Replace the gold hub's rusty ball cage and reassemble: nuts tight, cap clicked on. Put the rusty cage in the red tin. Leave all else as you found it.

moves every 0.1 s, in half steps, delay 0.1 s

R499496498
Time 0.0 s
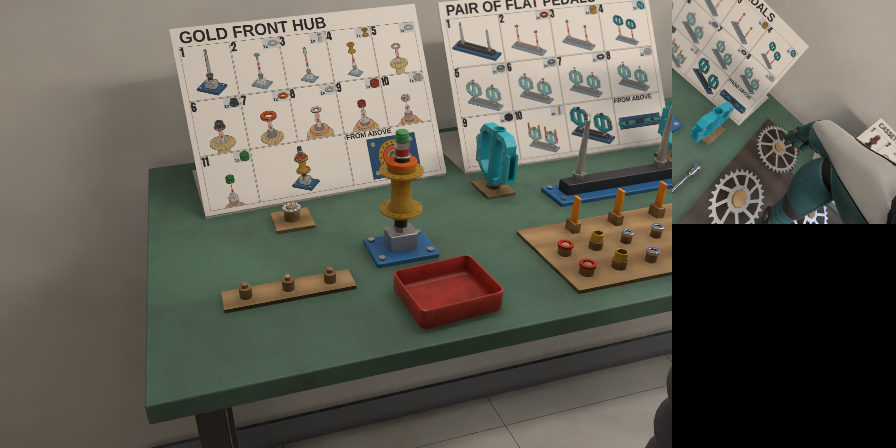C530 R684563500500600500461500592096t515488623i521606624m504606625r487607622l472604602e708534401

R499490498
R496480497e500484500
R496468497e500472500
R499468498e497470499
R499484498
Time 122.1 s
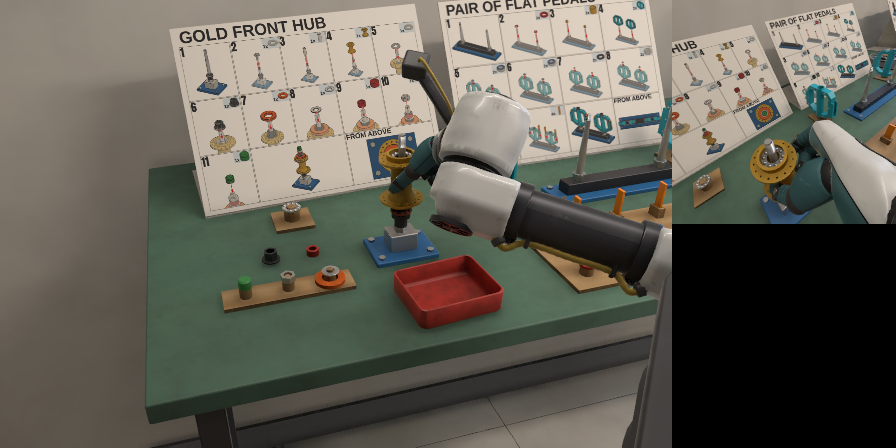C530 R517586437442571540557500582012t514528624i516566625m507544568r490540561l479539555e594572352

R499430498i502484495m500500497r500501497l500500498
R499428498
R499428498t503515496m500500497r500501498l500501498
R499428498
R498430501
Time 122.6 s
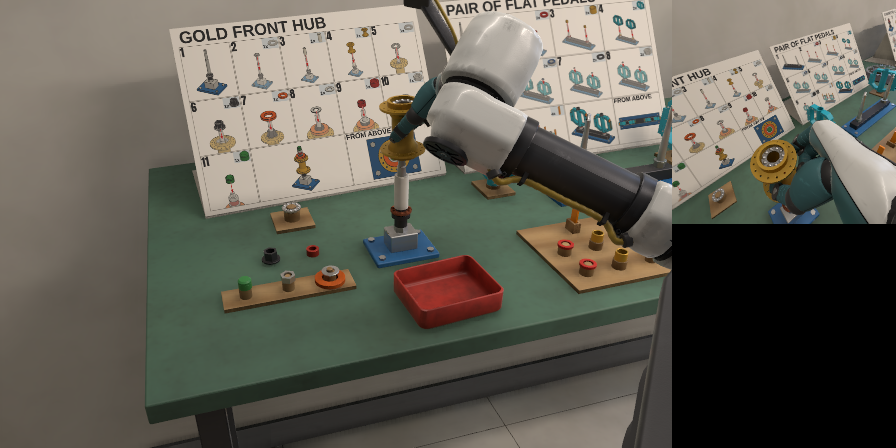C530 R517567437442571540557500582012t515528624i515566625m507544564r490541557l479540552e592570358

R504448512m500501499r500501499l500501499
R514470527
R527498553
R539524576r499502499l500501500
R542550582
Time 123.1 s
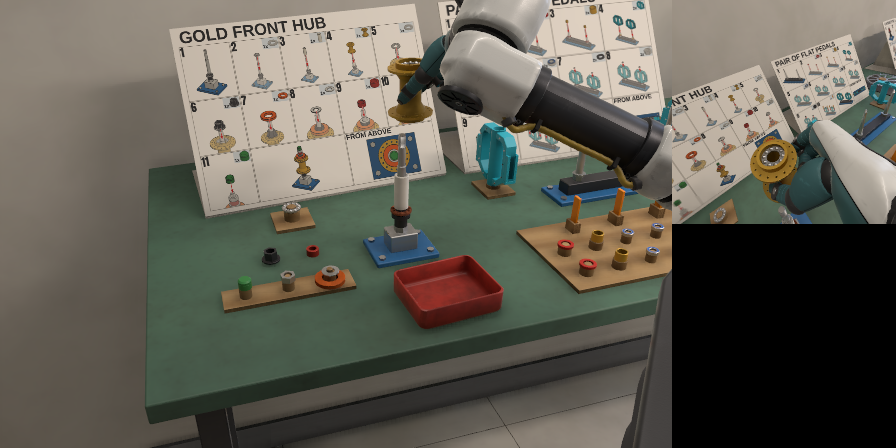C530 R521560446442571540557500582012t515528624i515565625m507545563r490542556l478541551e597564371

R539570576
R528590555
R517604534
R506612512
R501610502
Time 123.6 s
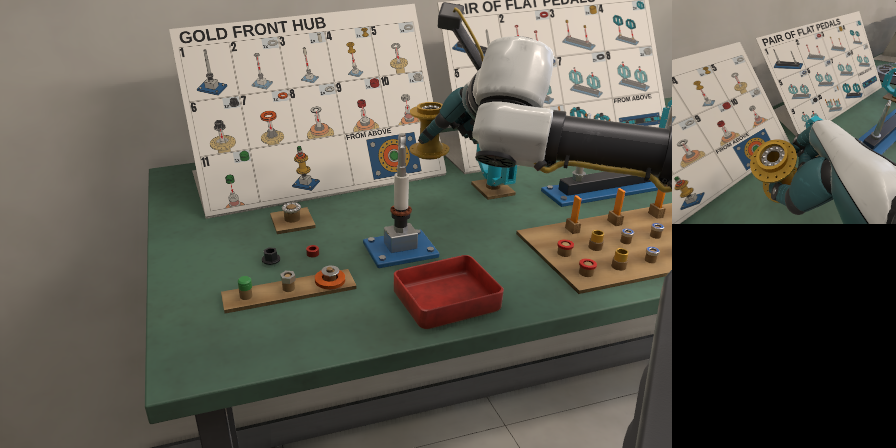C530 R530583462442571540557500582012t515528624i515565625m507545563r490543556l478542551e609557376

R498590496
R497562495
R499538494
R500522496
R499512498
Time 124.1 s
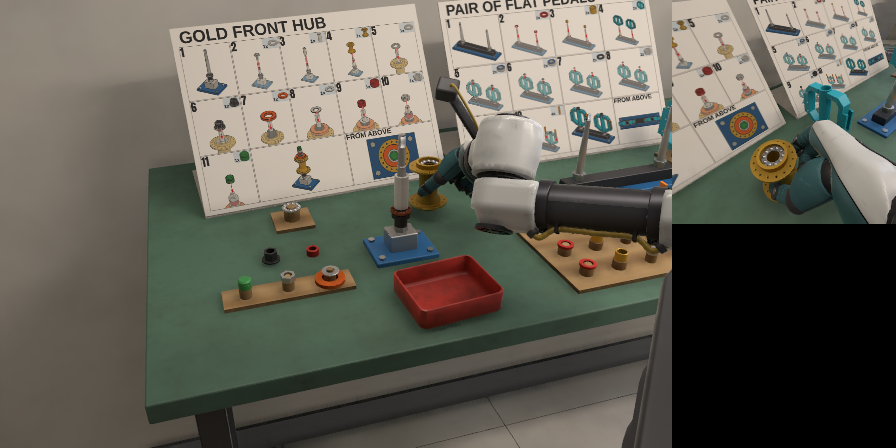C530 R530602462442571540557500582012t515528624i515565625m507545563r490543556l478542551e603564368

R498510496
R498510496
R499508498
R499504498
hold
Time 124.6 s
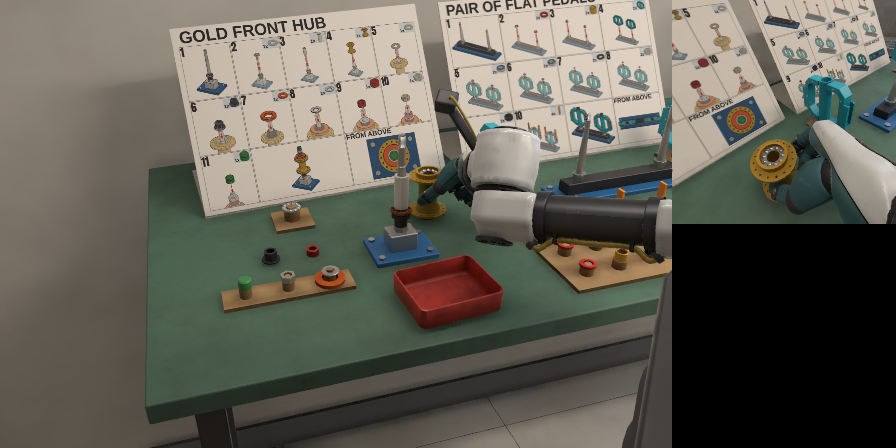C530 R529606462442571540558500582012t515528624i515565625m507545563r490543556l478542551e601565367

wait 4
R497496499
hold
hold
hold
R499498498t501508498i501492498
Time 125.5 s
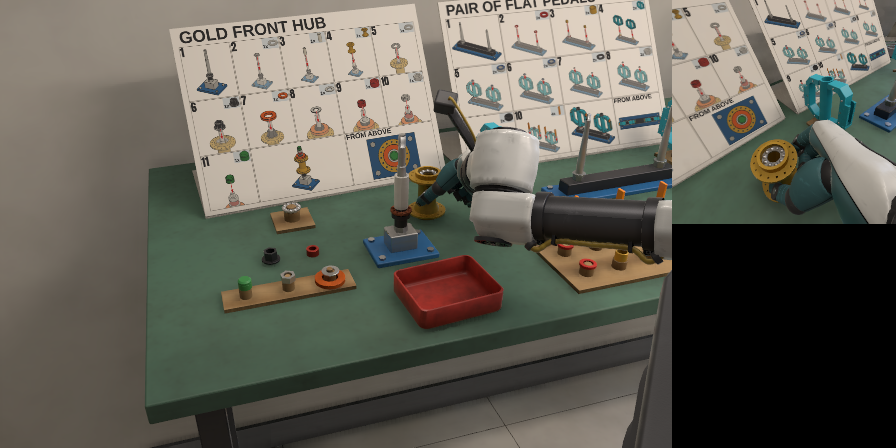C530 R529606462442571540557500582013t515528624i515566625m507545563r490543556l478542551e601565367

Rt501500500i500499500
Rt500498500i500502500
R501498497t500496500i500504500
R511496490t500494500i500506500m500499503r500499502l500499501
R526494480m500499506r501496504l501498505
R543490469r500499505l500499503
R552484462500498500500m499500506r500499503l501499505
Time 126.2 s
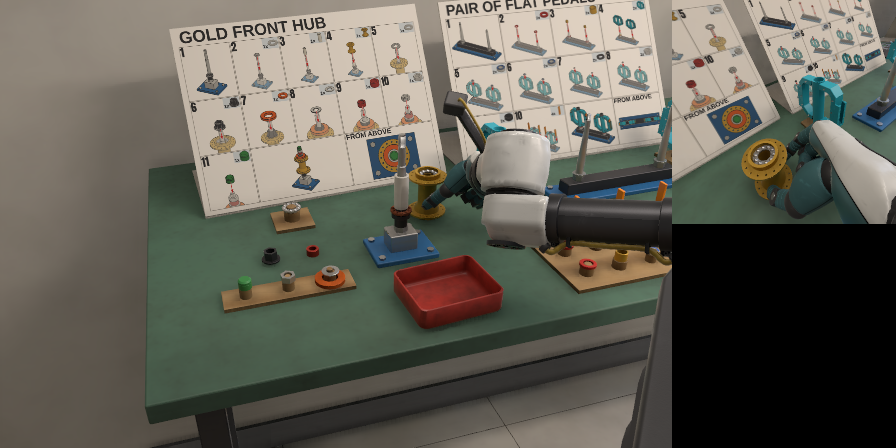C530 R533606459442571540557500582022t515521624i515572625m507544567r490541559l478540554e605564366

R542466472497494495500m499500505r500501504l501499504
R519446484494486488500m500499505
R494426488488472477500m500500502r500501503l500499502
R477420481482462464500m500500502r500500502
R462432466482456455500l500500501
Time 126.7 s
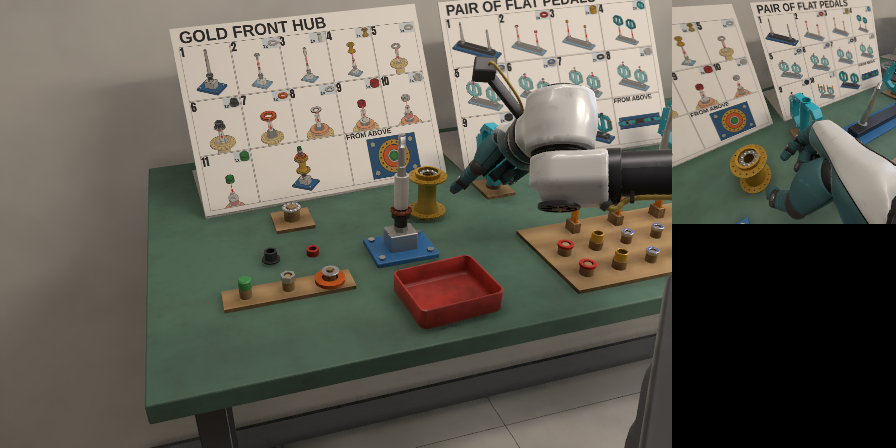C530 R540593453446580527544499590023t515521624i515573626m506543573r490541564l478539559e622553373

R452452450486454455500r500499501
R444470439491458460500r500499501
R438486435492466468500
R434498455497480481500
R435504479500492491500
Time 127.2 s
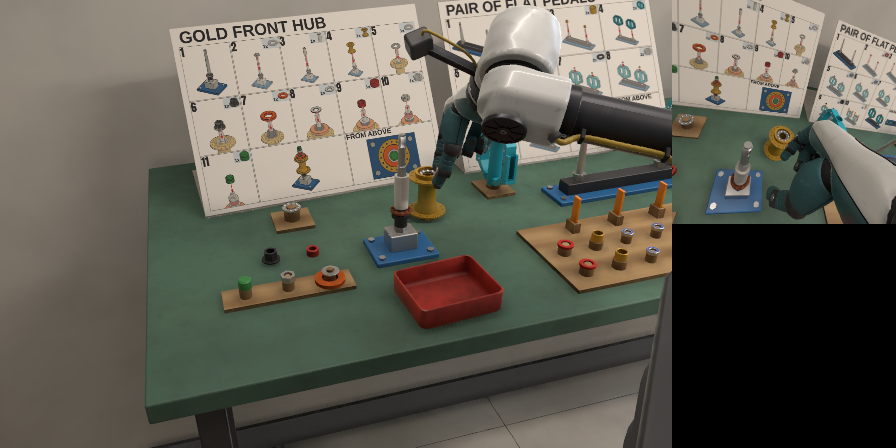C530 R527585438472596503510500599023t515520624i515573626m506543574r490540566l478539560e610556376

R445504494
R460502500
R479500502
R493498499
hold
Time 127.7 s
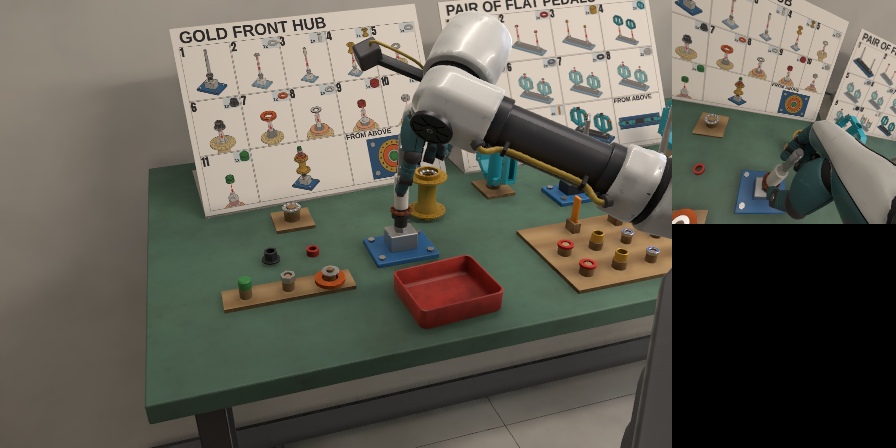C530 R516586437475597502509500600023t515520624i515573626m506543574r490540566l478539560e590566368

hold
hold
Rt500505500i500494500
Rt500511500i500488500
Rt499511500i500488500
Rt500510500i500494499
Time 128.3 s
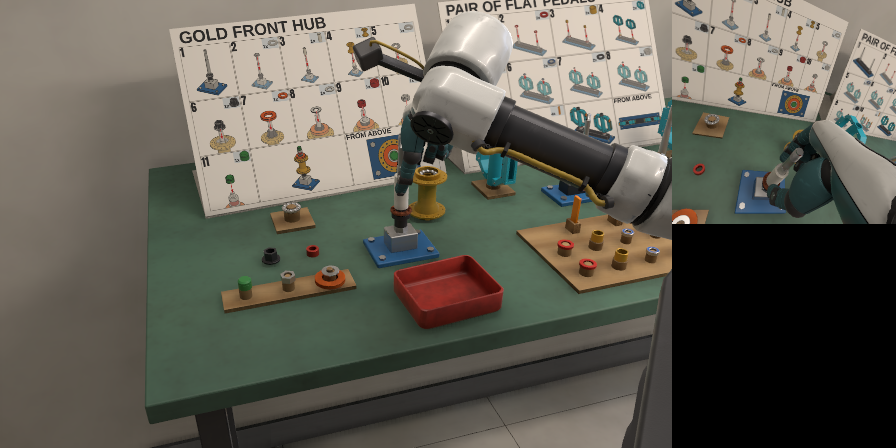C530 R516586437474597503509500600016t515525624i515568626m506543574r490540566l478539560e590566368

Rt500503500i501495500
Rt500499500i500497499
Rt500503498i501491497m500500498r500500499l501500499
R499496498t501510496i502487495m500500497r500500497l501500497
R499490498t501513496i502486496m500500497
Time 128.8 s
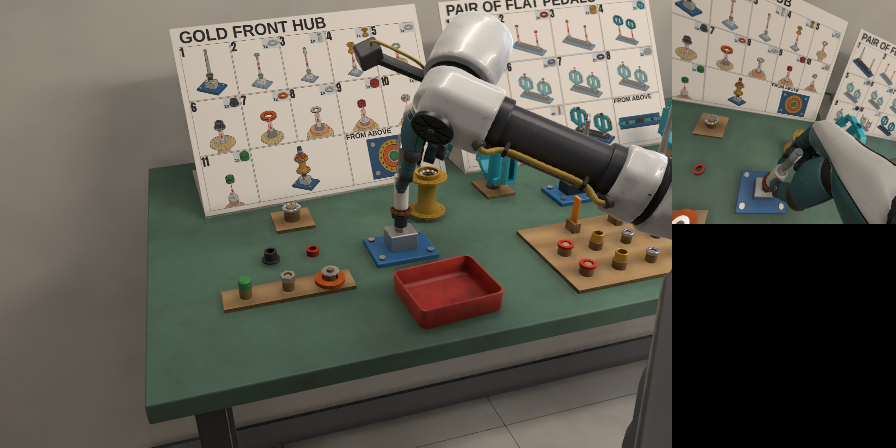C530 R516586437474597503509499600007t515531624i515561626m506544574r490540566l478539560e590566368

R501480497i502488496m500500497r500500497l501500497
R501464497m500500497r500500497l501500497
R501450497i502488496m500500497
R498440496m500500497r500500497l500500498
R499436498m500500497r500501497l500500498
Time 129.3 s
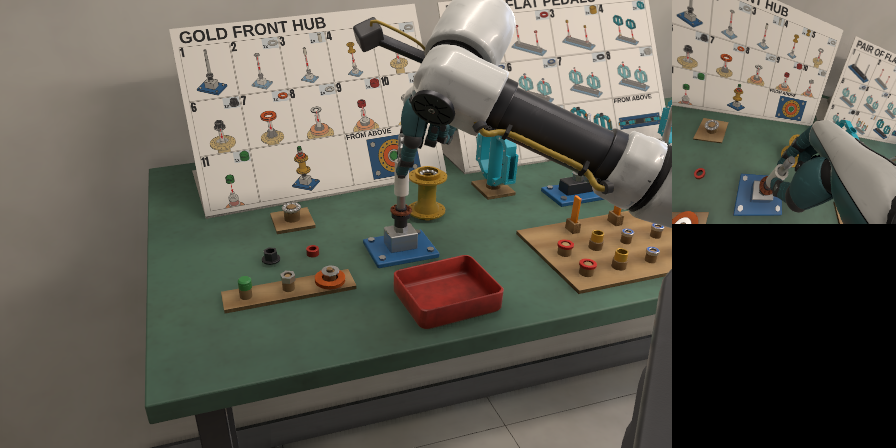C530 R516580437474597503509499600005t515532624i516559625m506544569r490540561l479539555e590565371

R499434498
R501434497t502512497m500500497r500501498l500501498
R498434496
R501436497
R513452503500502500500m500501498r499501499l500501499
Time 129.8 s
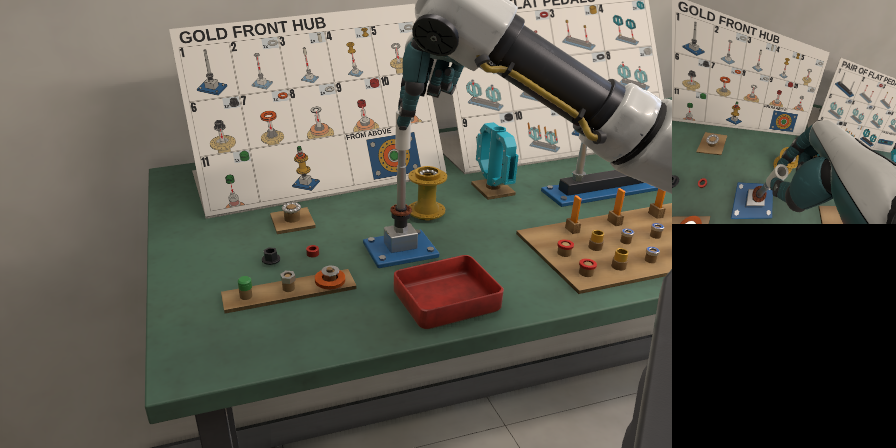C530 R516563437474597503509499600005t515532624i516559625m506544565r491541557l479540552e587560378

R527472509498506501500
R547500516498508501500
R561518523500510500500m500500499r500502499l500501500
R568538523500514500500
R570562522500520500500
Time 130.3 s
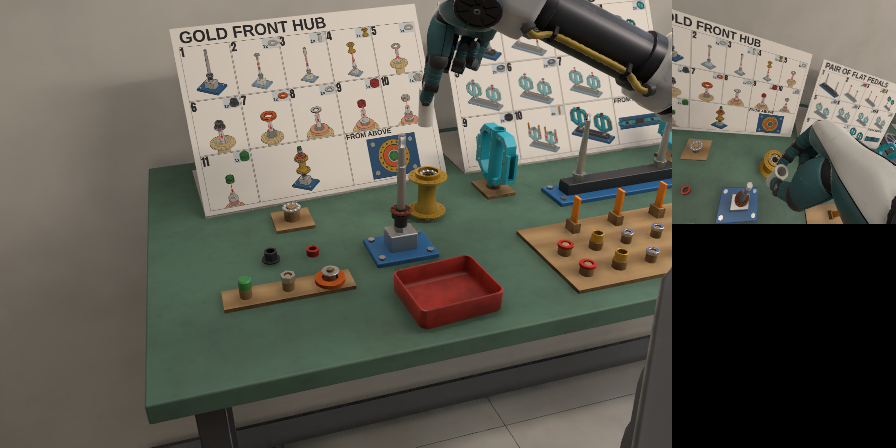C530 R526559441474597504514500599006t515532624i516559625m507545563r490542556l478541551e604548389

R557578518500522500500
R535586511500522500500
R519592506500520500500
R505600502500518500500
R500598500501516497500
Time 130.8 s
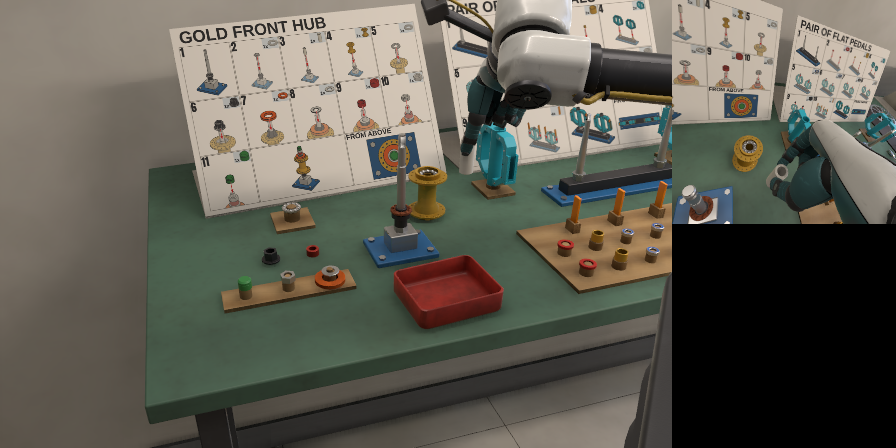C530 R539578446475596508531500595006t515532624i516559625m507545563r490543556l478542551e616546385

R498582496501512497500
R498556496500508500500
R499532498
R499516498
R499512498
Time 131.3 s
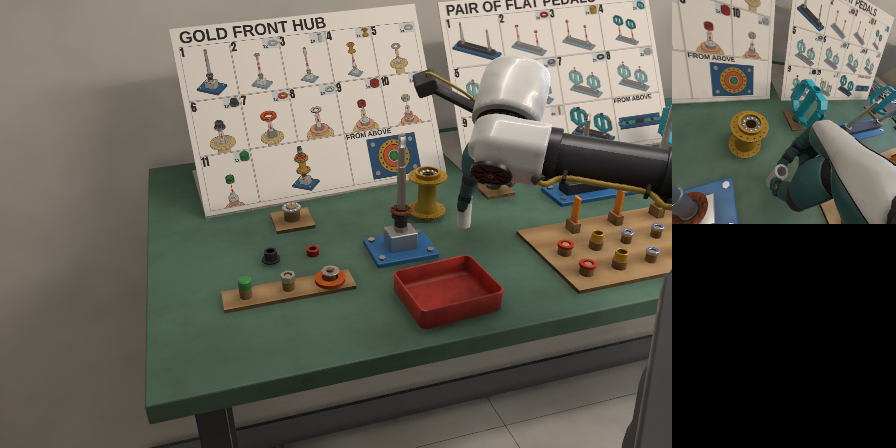C530 R540600446476597510542501591006t515532624i516559625m507545563r490543556l478542551e607561372

R499512498
R497510499
R498508496
R498504496
R499500498
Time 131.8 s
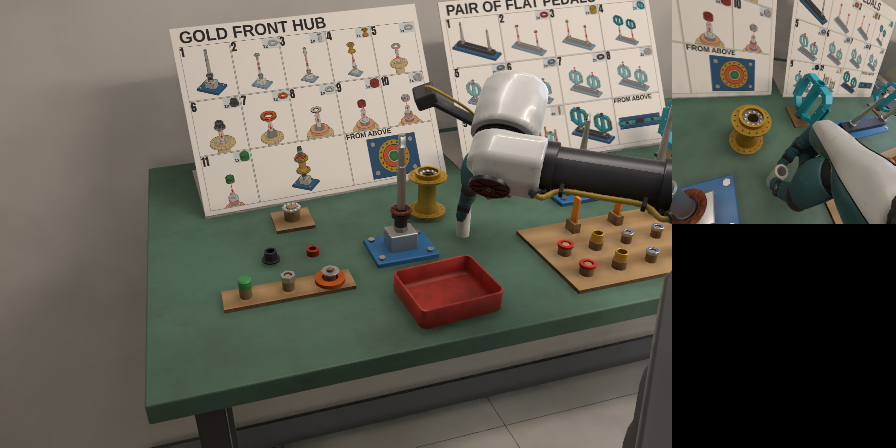C530 R540603446476597510542501591006t515532624i516559625m507545563r490543556l478542551e606562370

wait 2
Rt501509497i501492497
Rt500502499i500498499
Rt500499500i500501500
R499494498t500497500i500503500
R499478498t500495500i500506500m500500501
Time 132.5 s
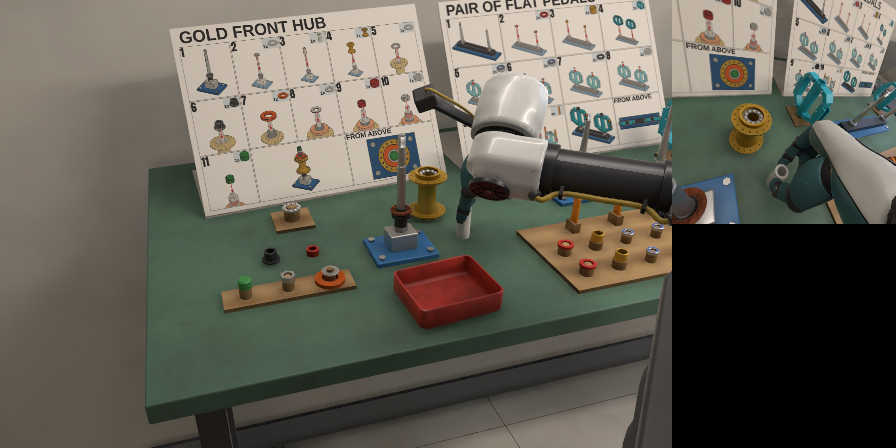C530 R540604446476597510542500591007t515531624i516560625m507545563r490543556l478542551e606562370

R498460496t500486500i499515500m500500502r500500503l500500503
R488460490502496504500t500490500i499512500m500499507r500498506l501498505
R480470483504488507500m500500506r500496505l500499503
R476482479505478511500m500500506r500498505l501498504
R474492475506470517500m500499505r500501503l500499504
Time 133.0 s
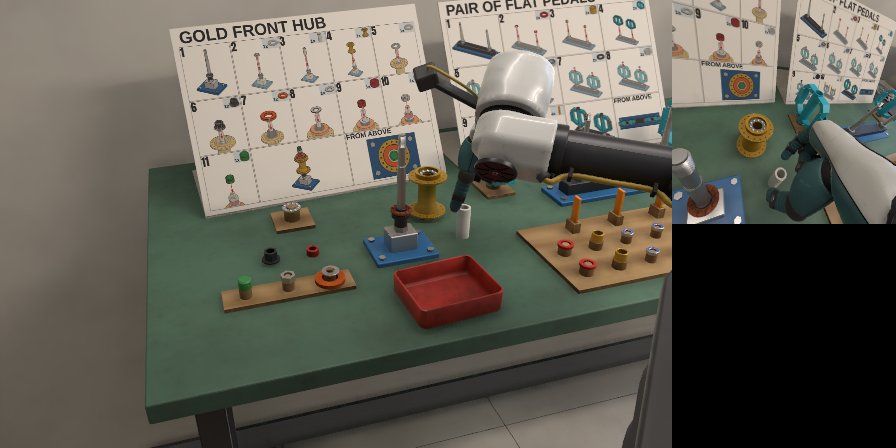C530 R537596444472596511536500593026t515519624i515575625m507545569r490540561l478540555e608560372

R461498468505464522500m500499504r500501503l501499503
R450500465503462523500r500500502l500500502
R439502473502472517500m500500501
R435504486502488508500r500499501
R440504497
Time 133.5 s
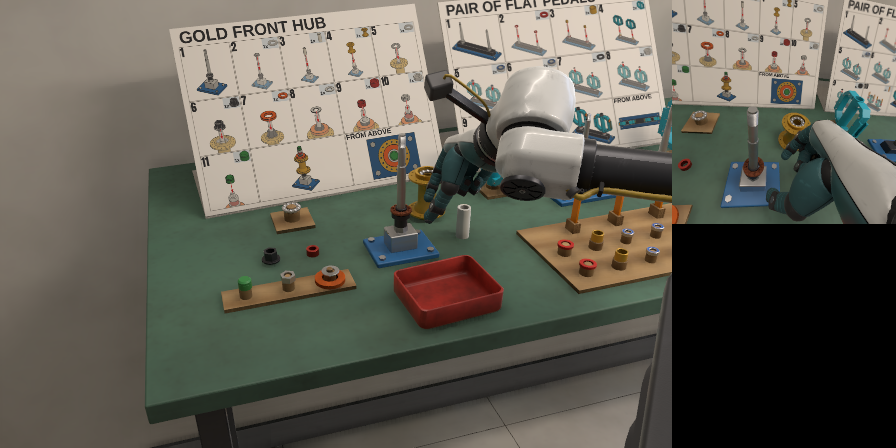C530 R524597437455589504509500600026t515518624i515575625m507543574r490541565l478539559e614560369

R457504500
R478500500
hold
hold
hold
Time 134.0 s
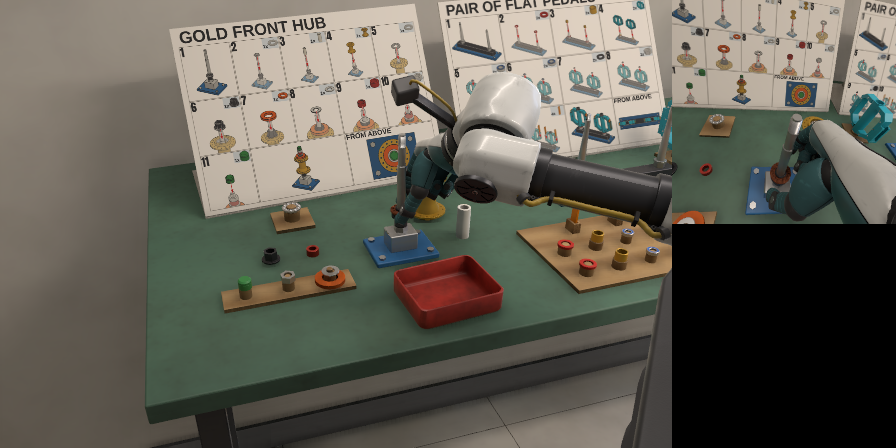C530 R516597437455589504509500600026t515518624i515575625m507543574r490540566l478539559e602566364

R499498498500498500500t500505500i500495500
R500498500t500501500i500499500
R500498500500500500500t500505500i501495500m500500499r500500499l501500499
Ri500496500m500500501r500500501l501500500
Rr500500501
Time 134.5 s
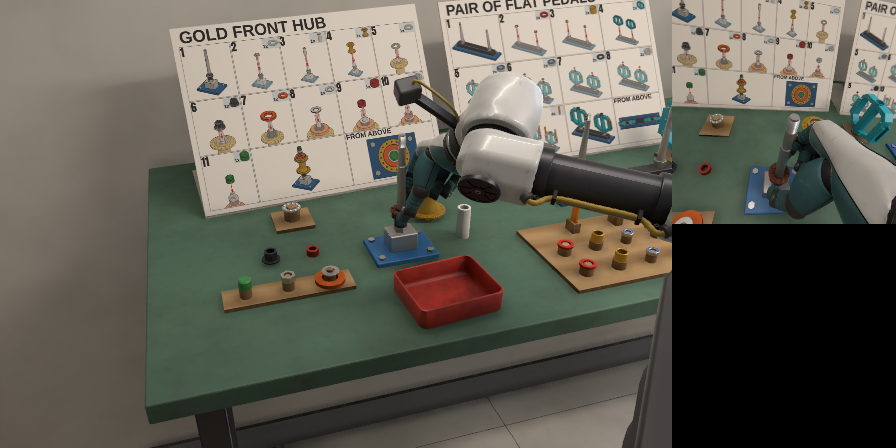C530 R517598437455589504508500600022t515521624i515572625m507543574r490540565l478539559e603566365

Rt500503500i500496500r500500501
R499490498i500496500
R499478498t500503500i500496500
R499456498t500501500i500498500
R499434498t501505499i501495498m500500498r500500498l500500499
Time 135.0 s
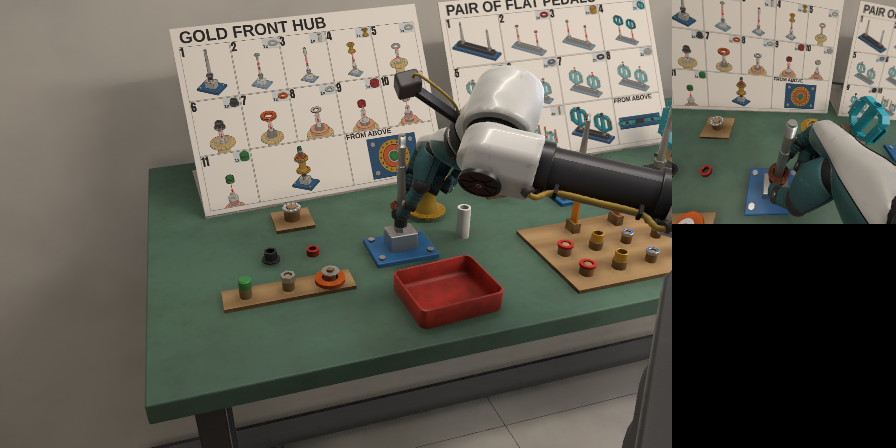C530 R517595437455589504508500600016t515525624i515567626m507543574r490540566l479539559e603565366

R499414498t501509498i502491497m500500497r500500497l500500497
R497404499t501511498i502490497m500500497
R496404497m500500497r500500497l501500497
R497408495m500500497r500500497
R503434485500496496500m500500497r500500497l501501498
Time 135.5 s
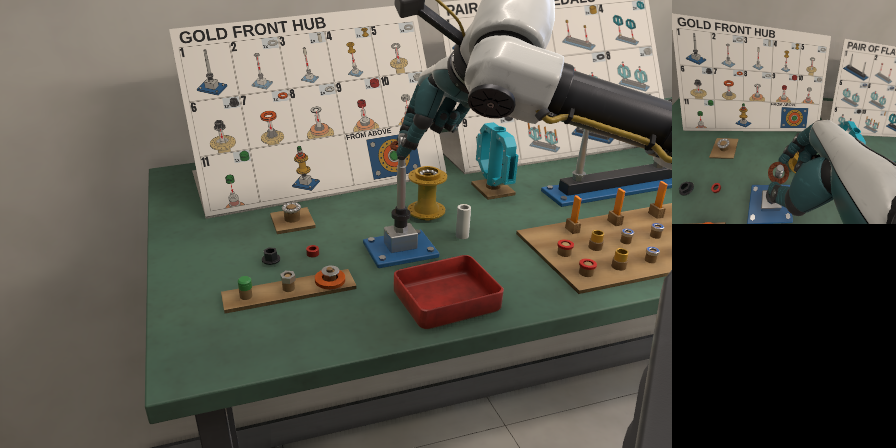C530 R517572437454589504508500600014t515526624i516566625m507544571r490540562l479539556e606557377

R510464468500492491500m500500497r500500497l500500498
R521494440498488487500
R529516417500484482500m500500497r500501497l500500498
R533534407502480477500
R531550408501478472500i500491498m500500497l500501498
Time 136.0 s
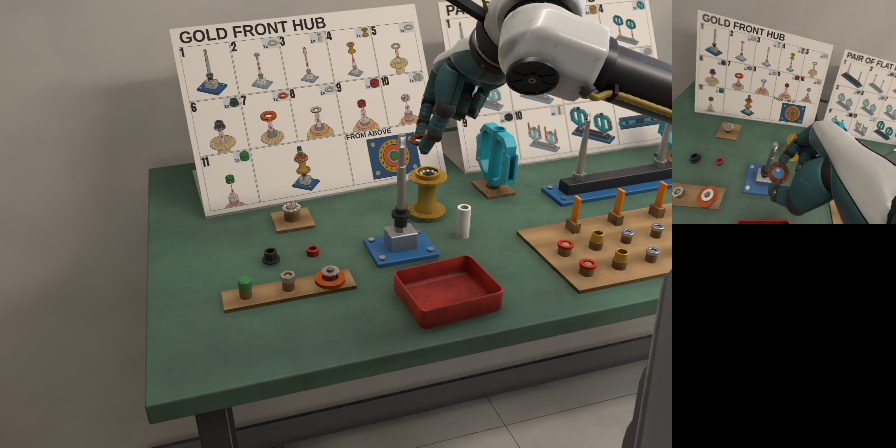C530 R523568423465594500498499600014t515526624i516566625m507544566r491540558l479540553e612553379

R523572423501476470500r499501499
R515590441503474471500
R506602463505478475500m500501499r499501499l500501499
R501596484503484480500
R499572494503490487500
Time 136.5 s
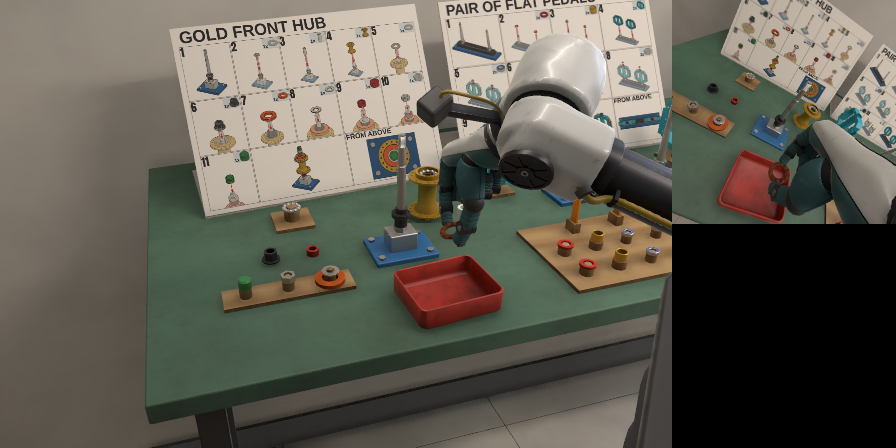C530 R529591407489599498477500597014t515526624i515566625m507544563r490542557l478541551e606570349

R499544498502494495500i502490498m500501499r500502499
R497518499
hold
R496498497
hold
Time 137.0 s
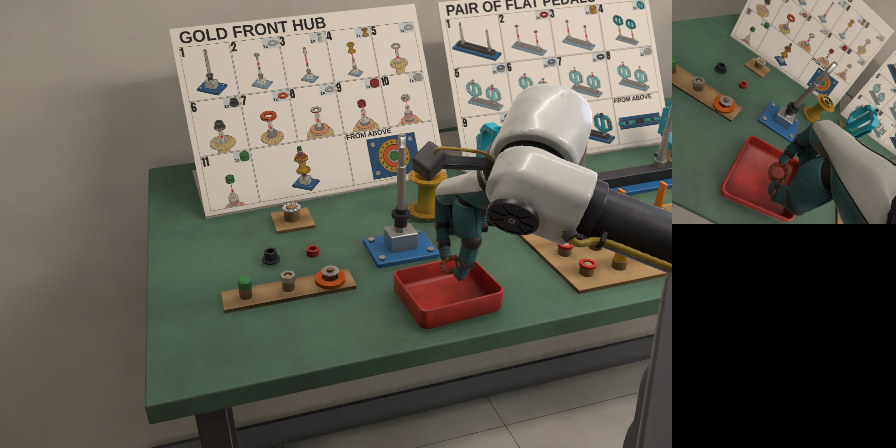C530 R529600407493600498474500596015t515526624i516566625m507545562r490543556l478542551e605572343

hold
R497502499500492500500
R497506499500482500500
R496512497500466500500
R495514498500452500500
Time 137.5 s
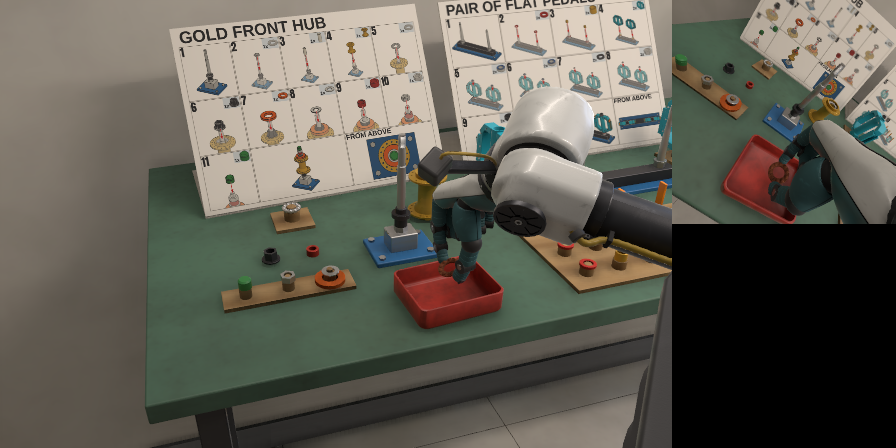C530 R529601407493600497464500593015t515526624i516566625m507545562r490543556l478542551e607571344

R495514498500442500500
R495514498500438500500
R494512496500444500500
R494512496501456502500
R494514496501474502500
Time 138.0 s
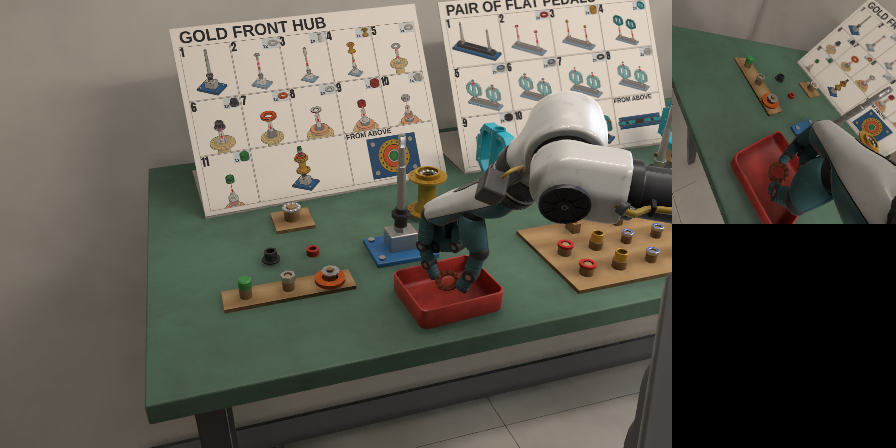C530 R528605407496600495423500564015t515526624i516566625m507545562r490543556l478542551e620562358

R495518498500488500500
R495518498
R496516497
R496508497
R497502499
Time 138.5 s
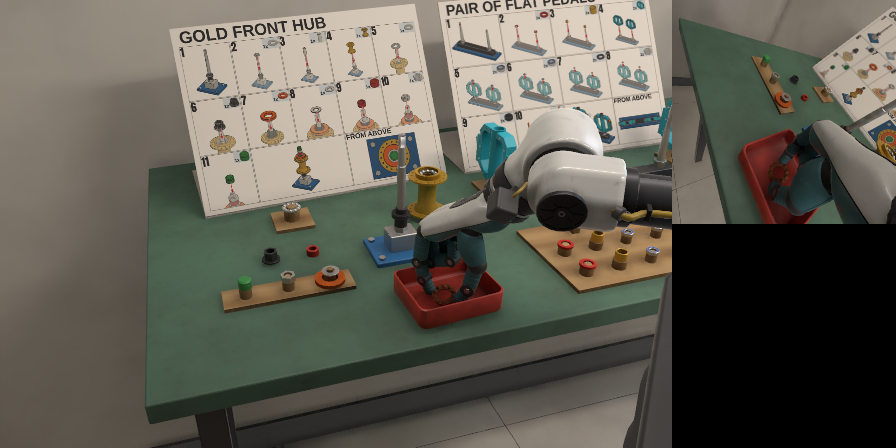C530 R527610406496600495418500557015t515526624i516566625m507545562r490543556l478542551e621562359

hold
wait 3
Rt501505499i500495499
R499494498t500499500i500499500
R499470498t500498500i500502500
R497440499t500496500i501504500
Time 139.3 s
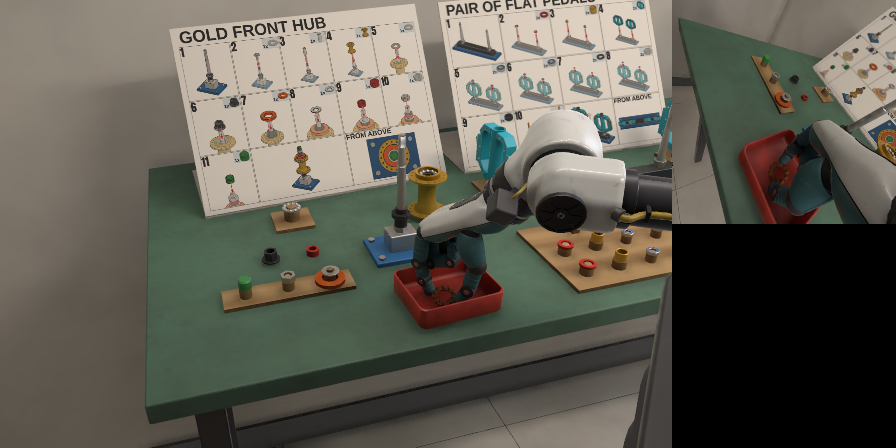C530 R527610406496600495418500557016t515525624i515566626m507545562r490543556l478542551e620562359

R498410501496508502500t500493500i500509500m500499503r500499502l500499501
R498392501495516503500m500499506r500496504l500498505
R488388508494524505500t500496500r500499505l500499504
R475396522492532506500m499500506r500499503l501498504
R457420543490536507500m499500506r500501504l501499504
